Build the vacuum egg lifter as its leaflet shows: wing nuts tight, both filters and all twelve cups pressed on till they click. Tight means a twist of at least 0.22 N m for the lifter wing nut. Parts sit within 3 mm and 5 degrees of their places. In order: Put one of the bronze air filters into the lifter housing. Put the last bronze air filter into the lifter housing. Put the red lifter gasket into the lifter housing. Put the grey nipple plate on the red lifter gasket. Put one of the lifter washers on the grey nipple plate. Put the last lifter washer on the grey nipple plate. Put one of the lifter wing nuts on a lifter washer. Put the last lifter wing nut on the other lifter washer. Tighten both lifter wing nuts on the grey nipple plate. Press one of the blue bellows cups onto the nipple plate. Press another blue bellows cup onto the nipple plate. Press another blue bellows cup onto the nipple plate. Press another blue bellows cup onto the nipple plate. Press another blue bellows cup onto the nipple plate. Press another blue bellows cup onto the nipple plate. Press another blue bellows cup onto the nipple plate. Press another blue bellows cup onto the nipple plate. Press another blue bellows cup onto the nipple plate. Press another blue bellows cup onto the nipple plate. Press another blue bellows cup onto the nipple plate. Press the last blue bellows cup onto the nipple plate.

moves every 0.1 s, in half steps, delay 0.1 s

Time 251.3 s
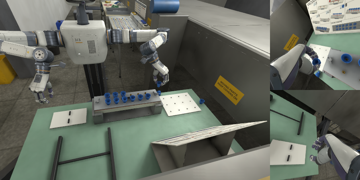C540 R391629378501600501485501401026t515527625i524567625m506568625r490540566l479539560e313567412 L542624416501600499410501544018t515469623i523436624m507436625r490457555l478458551e557580505

L387496467e483462403
L385496468
L387494465
L387496467
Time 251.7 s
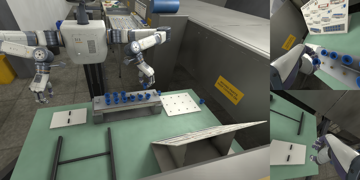C540 R391629378500600501485501401026t515527625i524567625m506568625r490540566l479539560e313567412 L520624410500600499410501544018t515469623i523436624m507436625r490457555l478458551e554573486

L400510470e457478403
L416522477e458486417
L449532485
L480534494
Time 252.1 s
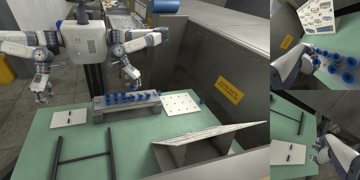C540 R391629378500600501485501401026t515527625i524567625m506568625r490540566l479539560e313567412 L501626404500600500410500544018t515469623i523436624m507436625r490457555l478458551e546569466

L500522500t503474490i499512496m499515493
L502510501t502481494i499508498m499512495
hold
hold
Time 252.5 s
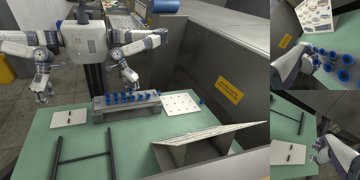C540 R392629378500600501485501401026t515527625i524567625m506568625r490540566l479539560e313567412 L500630404500600500410500544019t515470624i524436625m507436625r490457555l478458551e544571463

Lt502480493
L502502500t503477492i499510497m499513495
L504506499t503476491
L506512499m499514494
